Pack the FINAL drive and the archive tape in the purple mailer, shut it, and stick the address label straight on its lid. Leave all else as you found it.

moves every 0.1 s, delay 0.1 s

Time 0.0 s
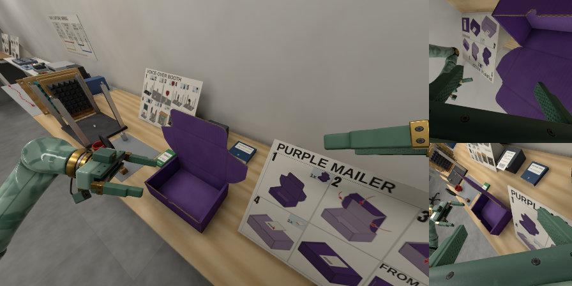C541 R549539295446560559584542534110e626558246 L457577306595532500490530595110e380592246

hold
R500498499 L500498499
R500494499e502491495 L500494499e496490499
R500488499e503483491 L500488499e493481498
R500483498e502477488 L500483499501500500500e492474498
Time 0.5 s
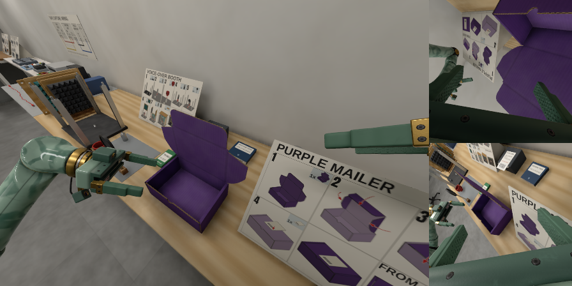C541 R549538296447560559584542534110e627556245 L457577307595532500490530595110e378590247

R499479498e501475489 L500479499e493472498
R500475499501500500500e501471490 L499475499e494470499
R500471499e500469493 L499471500e493469501
R500473499e499472494 L500473499e494471501
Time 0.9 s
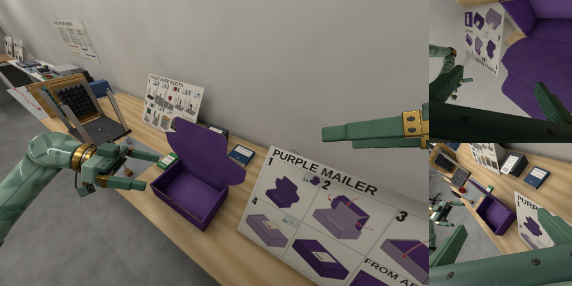C541 R550537300447560560584541534110e628555245 L458575311595532500490529595110e376588251

R500477499e499475494 L500477500e496473500
R500479500e499477493 L500479500e497475499
R500480500e499477493 L500480500e498475499
R500479500e499477493 L500479499e498475499
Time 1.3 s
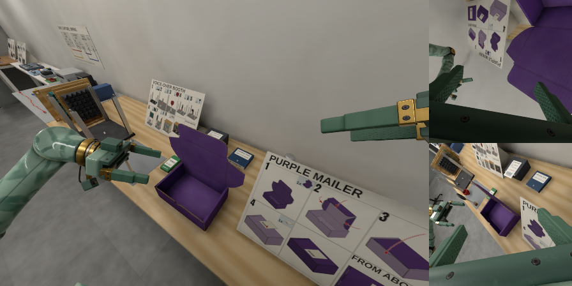C541 R550537303446560560584541534110e628554246 L458576315595532500490529595110e376586255

R500478499e499476494 L500478500e497474499
R500478499e499477495 L500479500e497474499
R500478500e499477495 L500478500e497474499
R500478500e499476495 L500477500e498474500
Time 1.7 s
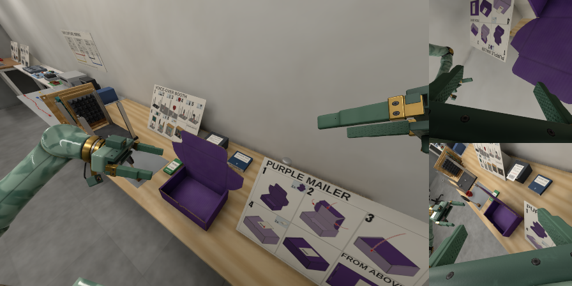C541 R551537306446560560584541534110e628552247 L459576317595532500490529595110e375583257

R500478500e499475495 L500477500e498474500
R500478500e499476496 L500478500e498474499
R500478500e499476496 L500478500e498474499
R500477500e499476496 L500478500e497473499
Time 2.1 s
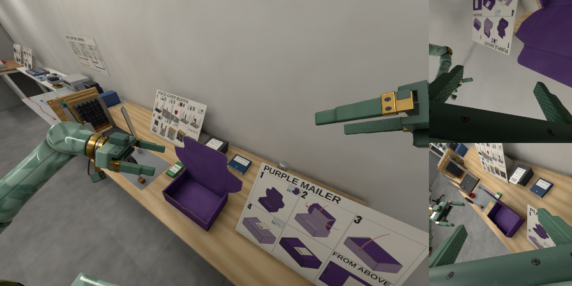C541 R552537309447560560584541534110e629552248 L460576320595532500490529595110e375583260

R500477500e499475496 L500477499e497473499
R500478500e499476496 L500478499e498474499
R501478500e499476496 L499478500e498473500
R501479500499500500500e500476496 L500479500e497473500
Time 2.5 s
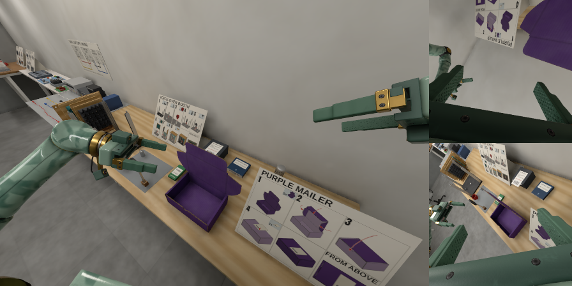C541 R552538311447560560584541534110e629551248 L460576322595532500490529595110e374580262

R500481500e500478496 L500481500e497474500
R500484500e500480495 L500484500e498476499
R500489500e500485494 L500489500e498480499
Re501492496 L500494500e498487500
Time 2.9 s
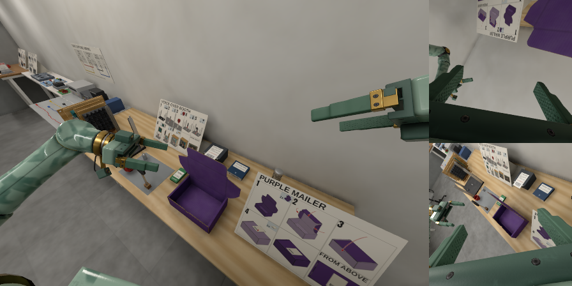C541 R553539313446560559584542534110e629550247 L460578324595532500490529595110e374578263

hold
hold
hold
hold
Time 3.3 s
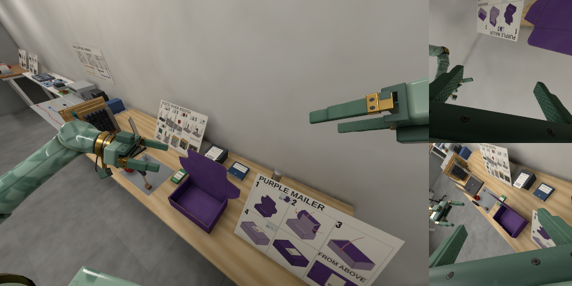C541 R553540313447560559584542534110e629550247 L460578324595532500490529595110e373578263

hold
B501503501
B505508502
B510516503
L498501502499500500500 B514525505
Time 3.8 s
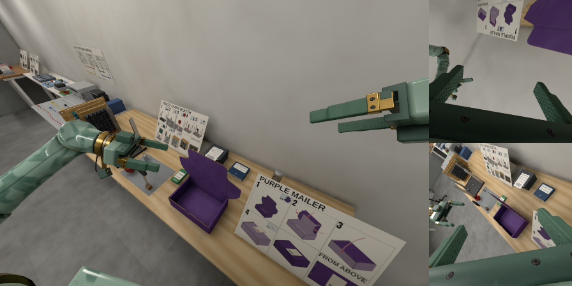C541 R552540313446560559584542534110e628550248 L460578324595532500490529595110e372578264

B518533507
L497500501 B521539509
B525545510
B527549511
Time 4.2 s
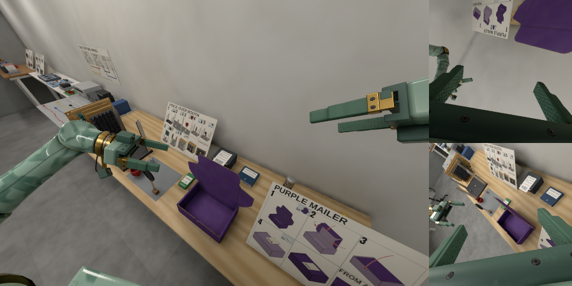C541 R553540313446560559584542534110e629550247 L460578324595532500490530595110e373577263

B530554512
B531556513
B532558513
B532558513
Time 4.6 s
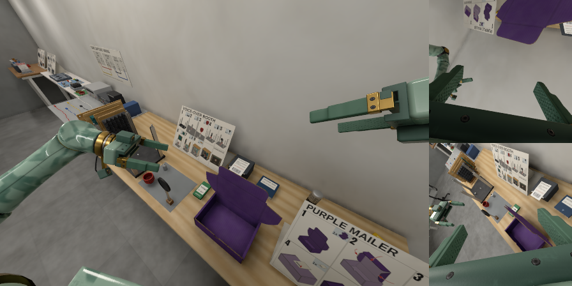C541 R553540313447560559584542534110e629550247 L460578324595532500490530595110e373577263

B532558513
B530556512
B529552512
B527548511
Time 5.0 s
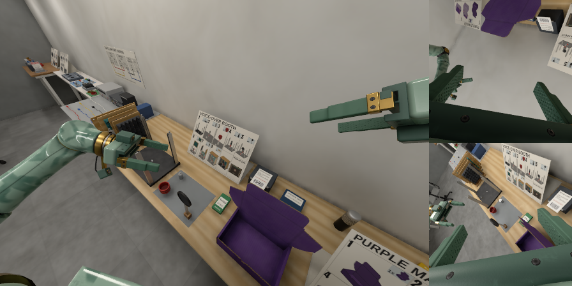C541 R553540313447561559584542534110e627550250 L460578324595532500490530595110e371577264

B524542510
B520536508
B516530506
R501499498 B512522504
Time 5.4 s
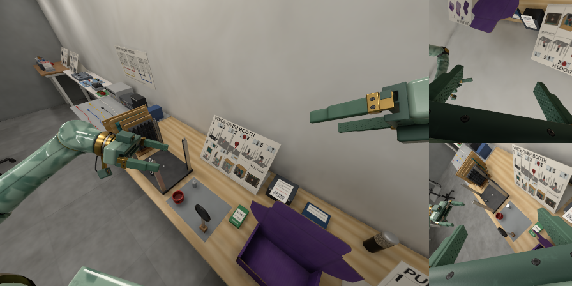C541 R553540313447561559584542534110e629550247 L460578324595532500490530595110e374577263

B508514503
hold
hold
hold
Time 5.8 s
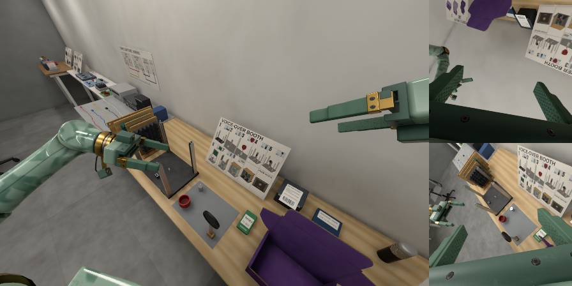C541 R553540313447561559585542534110e630550247 L460578324595532500490530595110e374577263

hold
hold
hold
hold
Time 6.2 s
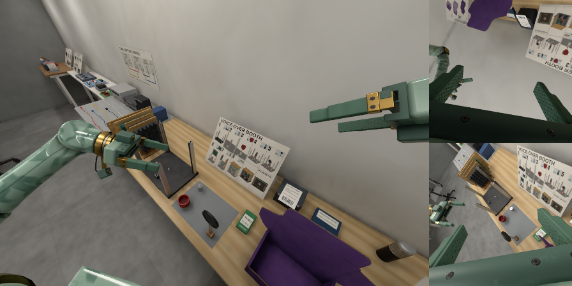C541 R553540313447561559584542534110e629550247 L460578324595532500490530595110e373577263

hold
hold
hold
hold
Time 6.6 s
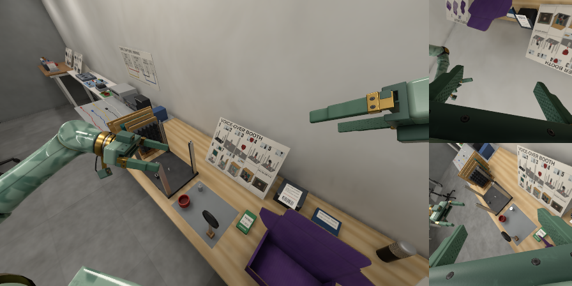C541 R552540313447560559584542534110e629550247 L460578324595532500490530595110e373577263

hold
R498500499500498500500
R493500497501495501500e500498499
R488500496501493502500e501499499
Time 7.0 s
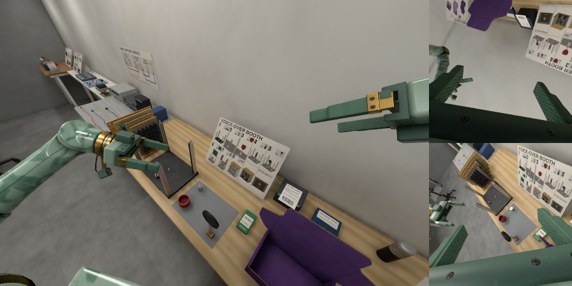C541 R552540312445560558584542536110e629550247 L460578324595532500490530595110e373577263

R484499495502490503500e501498499
R479499493503487505500e501499498
R476497491503485507500e501499498
R474495490504484509500e501498498
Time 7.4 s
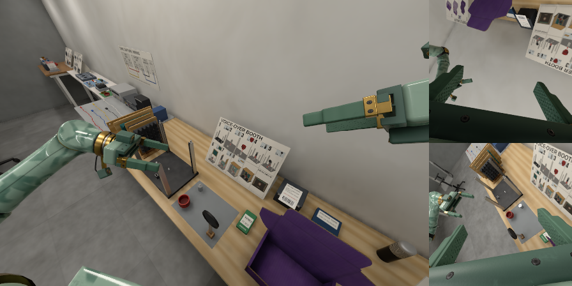C541 R543539309431554549573545552110e629549247 L460578324595532500490530595110e373577263

R473492490505484512500e502497496
R474488491505485515500e502497496
R476483493505487519500e502498496
R480479497505491522500e502497495
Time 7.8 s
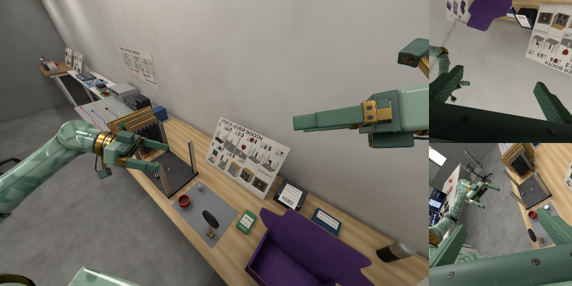C541 R533536306415539537553552567110e630548246 L460578324595532500490530595110e373577263

R486476504505496524500e502498495
R494476513504502525500e502498495
R503478523503508526500e502496494
R514483533501515524500e503497493
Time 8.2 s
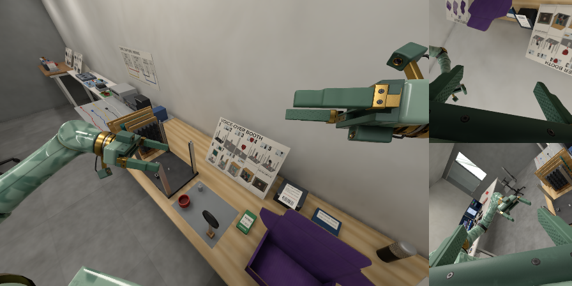C541 R528526309407506535531562572110e631546244 L460578324595532500490530595110e373577263

R526492543498522521500e502497494
R537505549495528517500
R548519553492533513500e502497493
R556535549489535507500e502497493
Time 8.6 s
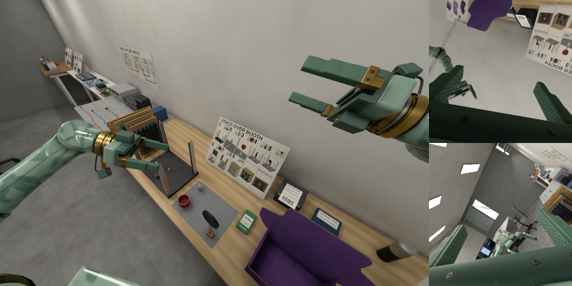C541 R540525327425484564534573559110e632545241 L460578324595532500490530595110e373577263

R564553544484537500500e503498491
R568565533480537494500e501498494
R570575520476536489500
R569581505473532486500
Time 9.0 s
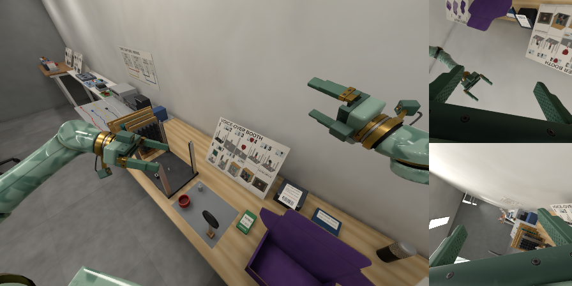C541 R566548344467503594556581517110e633545238 L460578324595532500490530595110e373577263

R565581490471528484500
R560578477470523482500
R554572467469519481500
R548564460468515482500
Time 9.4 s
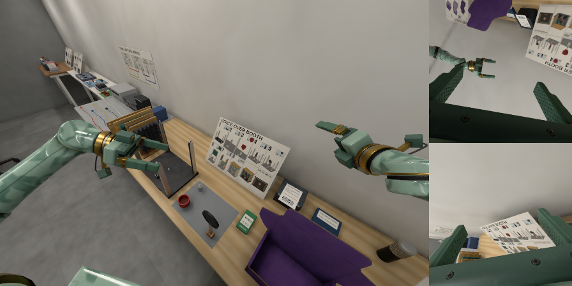C541 R593581339508544589570561463110e634545235 L460578324595532500490530595110e373577263

R540553457470511484500
R533544456472508487500e501497496
R526535459475506489500e501495498
R521527464479504491500
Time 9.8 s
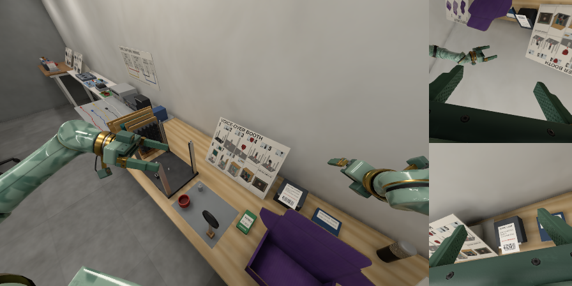C541 R610604320534573559572519434110e634544233 L460578324595532500490530595110e373577263

R515519471484502493500
R510513479488502495500
R506507487492501497500
hold
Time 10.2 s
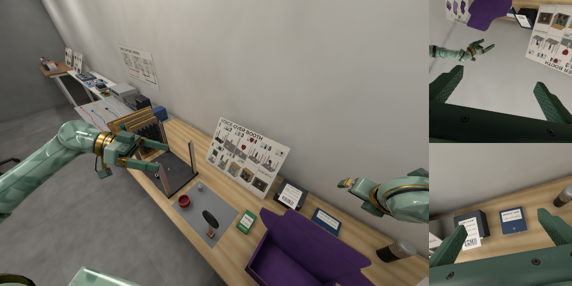C541 R615610311542579544571502430110e634544232 L460578324595532500490530595110e373577263

hold
R500500500
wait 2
R500509500499500500500
R501522501499500501500
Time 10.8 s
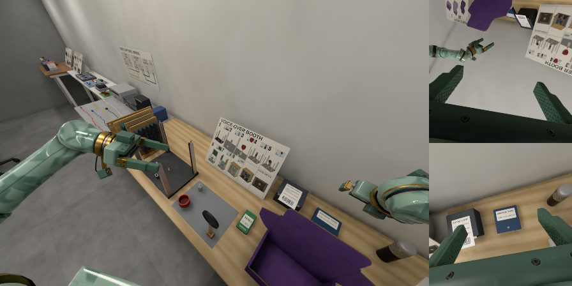C541 R615610311542580543571500430110e634545233 L460578324595532500490530595110e373577263

R502535502498500502500
R503542503498500503500
R503545503497500503500
R503546503497500503500e494513517
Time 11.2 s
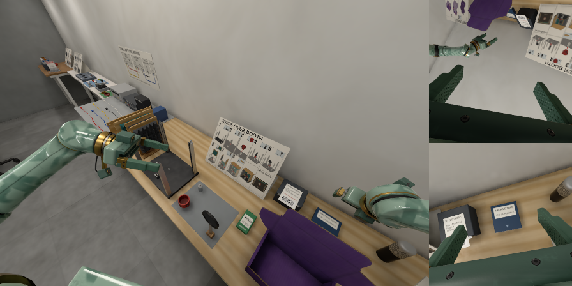C541 R617628312539583540571500430110e632550237 L460578324595532500490530595110e373577263

R503546503497500503500
R503546503498500502500
R503546503498500503500
R503545503498500503500
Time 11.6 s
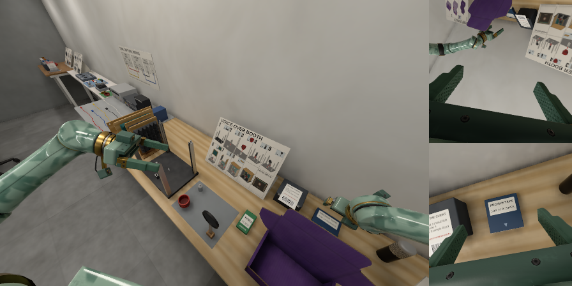C541 R618645313537585537571500430110e629557245 L460578324595532500490530595110e373577263

R502536502498500502500
R501525501
R501512501499500501500
R500504500
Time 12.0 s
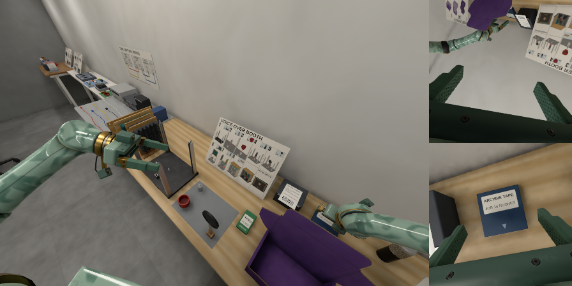C541 R619659314535587535571500430110e626562249 L460578324595532500490530595110e373577263

hold
hold
R504507503
R508516507
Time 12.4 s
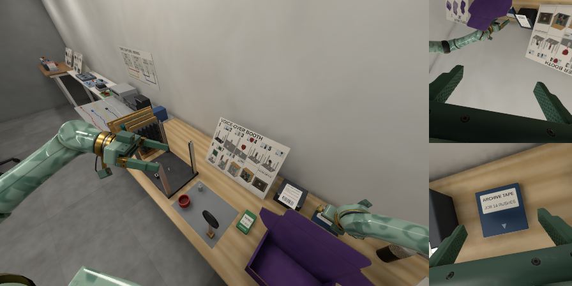C541 R619661315534588534571500430110e625563249 L460578324595532500490530595110e373577263

R511525511500499500500
R513530514
R512529513
R510525511
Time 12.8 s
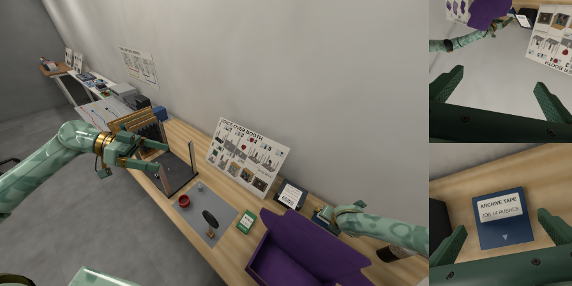C541 R624672320534588534572500430110e619570255 L460578324595532500490530595110e373577263

R508518507e487511512
R506514505
R504509505
R503508503
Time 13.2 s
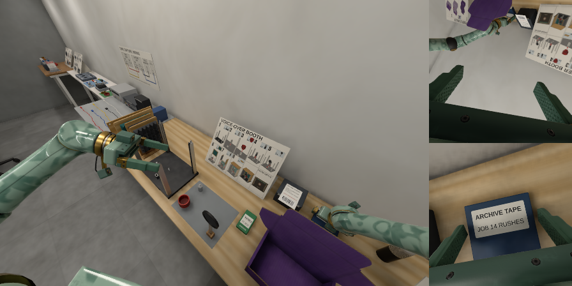C541 R627679323534588534572500430110e615574259 L460578324595532500490530595110e373577263

hold
hold
hold
R500500500
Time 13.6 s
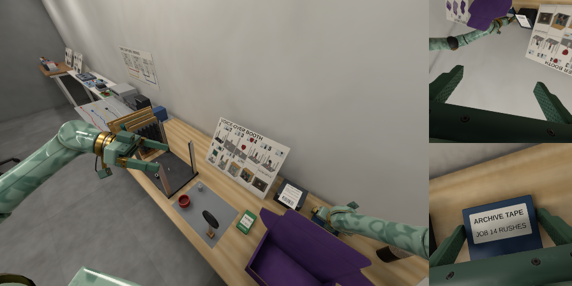C541 R627680323534588534572500430110e614575259 L460578324595532500490530595110e373577263

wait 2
R500499499500500500460
R500499499500500500460
R500499500500500500460
R500499500500500500490
R500499500500500500490
R500499500500500500490
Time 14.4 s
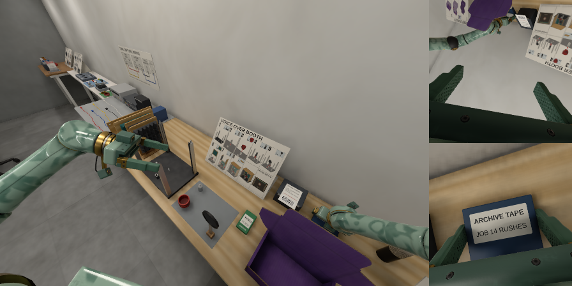C541 R627680323534588534572500430102e614575259 L460578324595532500490530595110e373577263

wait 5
R500499499
hold
hold
R499487499
R499474499
R497461497
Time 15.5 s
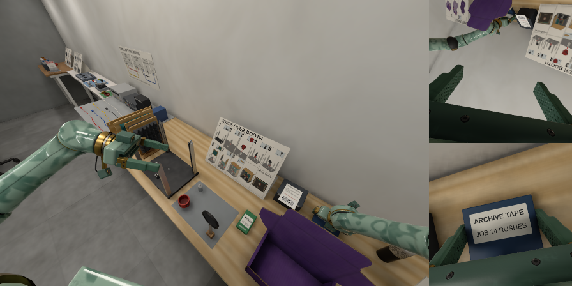C541 R627675323534588534572500430102e617572258 L460578324595532500490530595110e373577263

R493453493
R489447489
R486447486
R484446487500499500500
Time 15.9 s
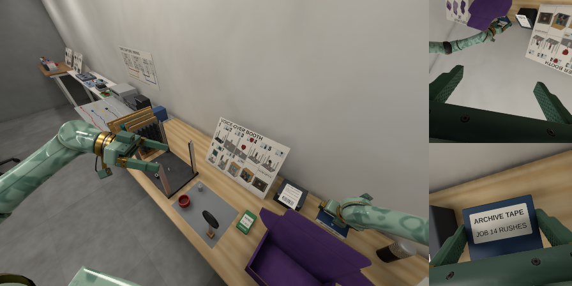C541 R622652318534588535572500430102e626559249 L460578324595532500490530595110e373577263

R483446489500497500500
R483445494501495500500
R484444498501493499500e509475484
R484444502501490499500
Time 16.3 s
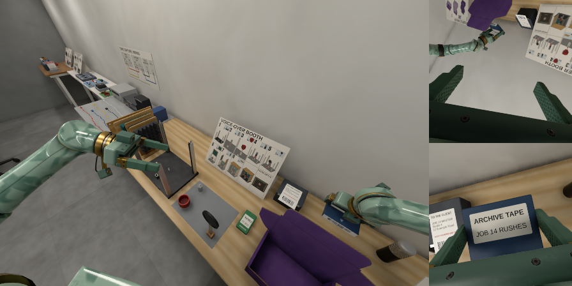C541 R615629316531587539577500437102e632549241 L460578324595532500490530595110e373577263

R483444505501488499500
R481446507501488500500
R477448508501488500500
R468454509501488499500
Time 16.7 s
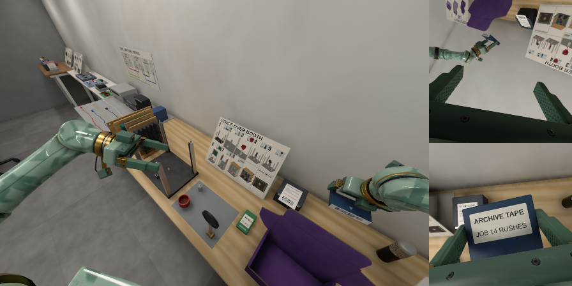C541 R608610318525586544586501449102e633541237 L460578324595532500490530595110e373577263

R458462509502488499500
R450475509502489499500e492489526
R445485508501491499500e488490535
R443492507501492500500e483490541
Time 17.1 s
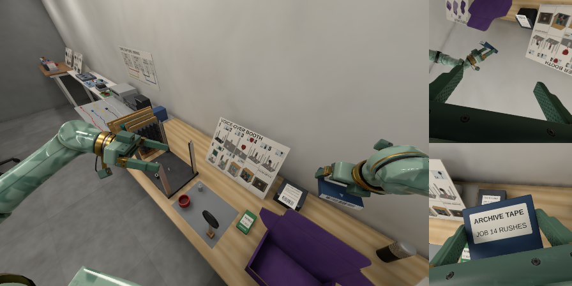C541 R586599322519585550593500464102e630538247 L460579324595532500490530595110e373578263

R443496507501492500500
R445497507500492500500
R449496507500493500500
R462497504501495500500
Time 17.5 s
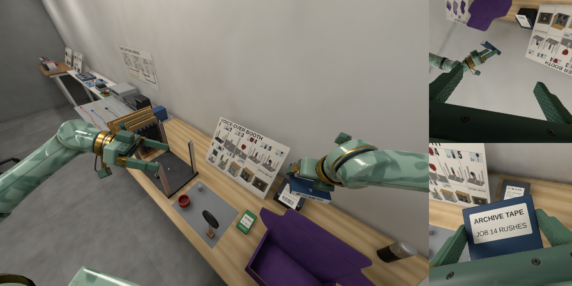C541 R563597325514584552597500474102e620534264 L460578324595532500490530595110e373577263

R475498502501497500500
R489499500
hold
R500499499
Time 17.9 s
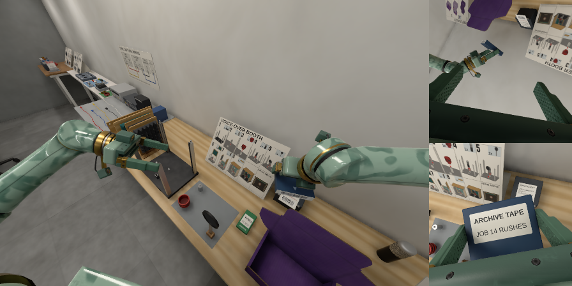C541 R559597325513584553597500475102e616533269 L460578324595532500490530595110e373577263

hold
hold
B498501494
B496502483
B493504470
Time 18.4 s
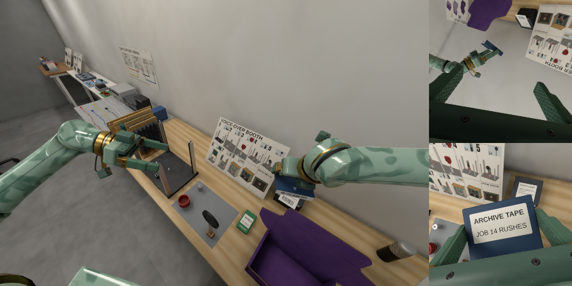C541 R559597325513584553597500475102e616533268 L460578324595532500490530595110e373577263

B490507458
R500499499 B487509447
B485510438
B483511430
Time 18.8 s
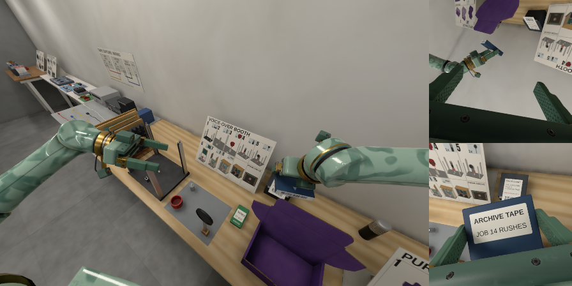C541 R559597325513584553597500475102e617533265 L460578324595532500490530595110e374577265

B482512424
B481512421
B481512421
B481512421
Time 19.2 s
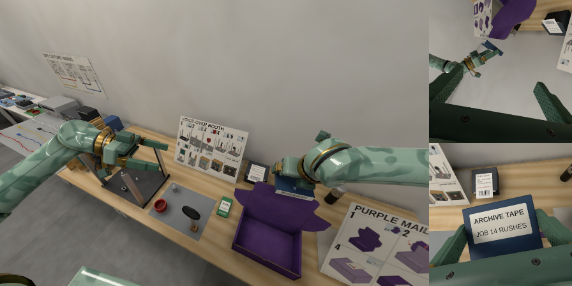C541 R559597325513584553597500476102e617533264 L460578324595532500490530595110e374577266

B481512424
B482512428
B484511435
B487509443
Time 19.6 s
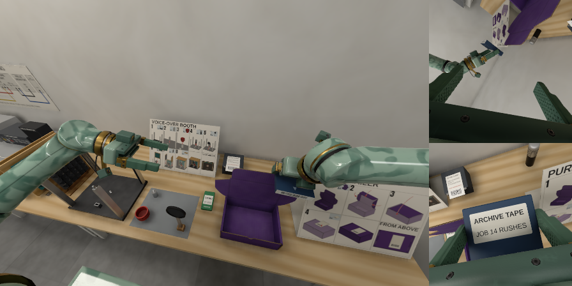C541 R559597325513584553597500476102e617533265 L460578324595532500490530595110e373577265

B489507454
B491505465
B494503477
B498501489
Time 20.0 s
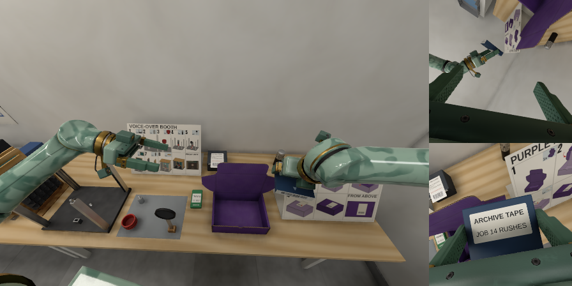C541 R559596325513584553597500476102e617533269 L460578324595532500490530595110e373577263

hold
hold
hold
hold
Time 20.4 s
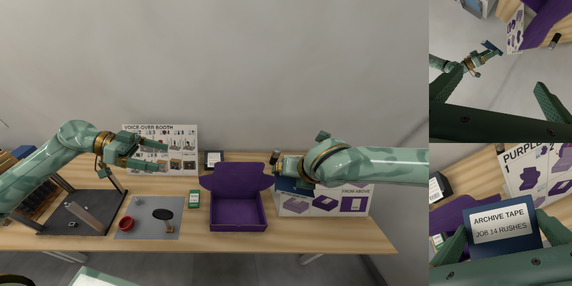C541 R559597325513584553597500475102e616533268 L460578324595532500490530595110e373577263

hold
hold
hold
hold
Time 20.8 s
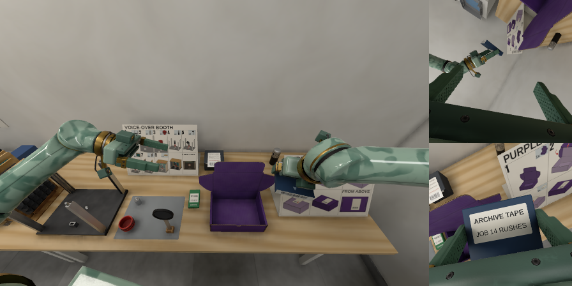C541 R559597325513584553597500475102e616533268 L460578324595532500490530595110e373577263

L501498499500500499500
L503494500499500497500e500500501
L505490501498499494500e500499502
L506487502497499492500e500499502
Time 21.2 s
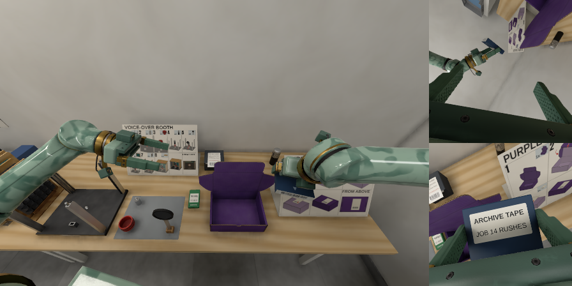C541 R559596325513584553597500475102e616533268 L462575324596526500491532594110e373577263

L508484502495499489500e501500503
L509480504494498487500e501500503
L509476507493497485500e501500504
L508473510491496483500e501500504
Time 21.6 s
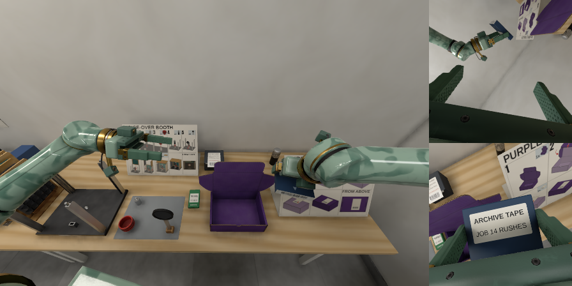C541 R559596325513584553597500475102e616533269 L465566327600507502495542591110e374577265

L506472513489495481500e502500504
L503472517487493480500e502499504
L501473522484492480500e502499506
L499475527481491480500e502500506
